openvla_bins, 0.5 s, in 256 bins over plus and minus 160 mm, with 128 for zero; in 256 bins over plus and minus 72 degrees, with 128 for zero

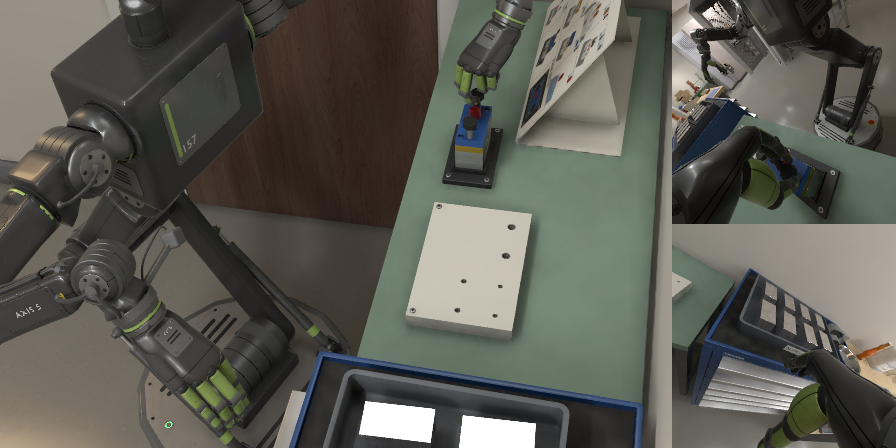R -172 217 1306, 10 66 74, 82 37 -44, 96, tips 15 -12 123, 21 106 124, 4 106 125, -13 107 122, -28 104 102. L 254 -238 1754, 10 67 74, 76 -52 38, 16, tips 19 -32 124, 23 -63 125, 5 -62 125, -10 -43 56, -22 -42 51. Base. Camera 1302, -10 -66 -74

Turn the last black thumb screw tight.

128 129 128 128 128 128 255 128 128 128 128 128 128 128 128 128 128 128 128 128 128 128 128 129 128 134 174 179 3 125 129 128 128 128 128 129 127 129 128 128 128 128 128 128 128 128 128
